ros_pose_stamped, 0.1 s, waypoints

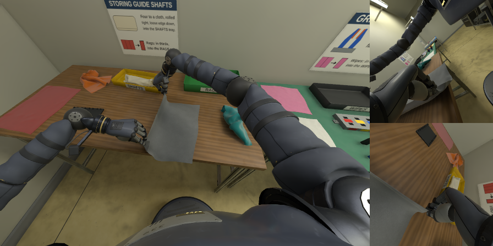R 708 -21 916, 13 -21 -97, 41 90 -14, 0, tips 14 43 125, 22 51 126, 4 49 125, -13 47 122, -28 49 109. L 403 103 917, -4 -43 -90, 26 87 -42, 0, tips 13 -40 125, 21 -50 125, 3 -46 125, -13 -47 122, -28 -49 109. Base. Head -12 52. Camera 124 -15 1361, 60 -13 -79, -21 -98 0
right_pose: {position: {x: 0.7080, y: -0.0206, z: 0.9158}, orientation: {x: 0.205, y: 0.971, z: -0.090, w: 0.086}}
right_gripper: {position: 0.0000}
right_thumb: {thumb_x: 0.0136, thumb_y: 0.0431, thumb_z: 0.1246}
right_index: {index_x: 0.0223, index_y: 0.0507, index_z: 0.1258}
right_middle: {middle_x: 0.0037, middle_y: 0.0494, middle_z: 0.1251}
right_ring: {ring_x: -0.0126, ring_y: 0.0473, ring_z: 0.1220}
right_little: {little_x: -0.0275, little_y: 0.0491, little_z: 0.1089}
left_pose: {position: {x: 0.4028, y: 0.1027, z: 0.9167}, orientation: {x: 0.133, y: 0.966, z: -0.220, w: 0.011}}
left_gripper: {position: 0.0000}
left_thumb: {thumb_x: 0.0127, thumb_y: -0.0404, thumb_z: 0.1247}
left_index: {index_x: 0.0210, index_y: -0.0497, index_z: 0.1254}
left_middle: {middle_x: 0.0034, middle_y: -0.0458, middle_z: 0.1246}
left_ring: {ring_x: -0.0127, ring_y: -0.0468, ring_z: 0.1221}
left_little: {little_x: -0.0278, little_y: -0.0487, little_z: 0.1092}
base: {forward: 0.0000, left: 0.0000, turn_left: 0.000}
head: {pan: -0.209, tilt: 0.906}

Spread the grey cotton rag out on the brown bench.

right_pose: {position: {x: 0.7107, y: 0.0000, z: 0.8985}, orientation: {x: 0.205, y: 0.971, z: -0.090, w: 0.088}}
right_thumb: {thumb_x: 0.0160, thumb_y: 0.0555, thumb_z: 0.1203}
right_index: {index_x: 0.0206, index_y: 0.0422, index_z: 0.1230}
right_middle: {middle_x: 0.0041, middle_y: 0.0464, middle_z: 0.1237}
right_ring: {ring_x: -0.0126, ring_y: 0.0481, ring_z: 0.1220}
right_little: {little_x: -0.0272, little_y: 0.0494, little_z: 0.1087}
left_pose: {position: {x: 0.4066, y: 0.1231, z: 0.8983}, orientation: {x: 0.136, y: 0.955, z: -0.262, w: -0.009}}
left_thumb: {thumb_x: 0.0158, thumb_y: -0.0550, thumb_z: 0.1197}
left_index: {index_x: 0.0202, index_y: -0.0425, index_z: 0.1226}
left_middle: {middle_x: 0.0046, middle_y: -0.0442, middle_z: 0.1242}
left_ring: {ring_x: -0.0127, ring_y: -0.0476, ring_z: 0.1220}
left_little: {little_x: -0.0275, little_y: -0.0484, little_z: 0.1091}
base: {forward: -0.0006, left: 0.0000, turn_left: 0.001}
head: {pan: -0.207, tilt: 0.904}
